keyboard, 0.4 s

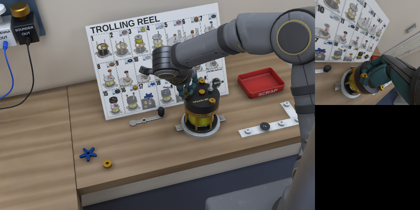R 42 694 740, 0 100 0, 58 0 82, 10, tips 13 27 104, 20 50 105, 5 51 104. Base. Camera 1658, -4 70 71, 100 6 0

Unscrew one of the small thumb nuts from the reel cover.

> q44 x10
